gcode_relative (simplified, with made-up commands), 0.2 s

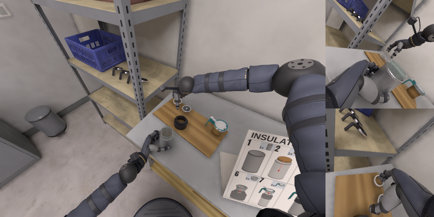R 642 -110 105, 0 0 -100, 100 0 0, 78, tips 15 0 124, 24 94 126, 6 93 126, -9 40 65, -21 39 59. L 427 -33 50, 25 -95 -19, -97 -26 0, 67, tips 15 -7 124, 21 -88 126, 4 -89 125, -13 -87 122, -27 -86 109. Camera 129 -4 615, 67 -3 -74, -5 -100 0

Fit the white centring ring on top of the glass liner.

T1 G91 G1 X41.9 Y-13.4 Z-16.6 A0.0 B0.0 C0.0 S78.5
T2 G91 G1 X0.0 Y0.0 Z0.0 A0.0 B0.0 C0.0 S52.1
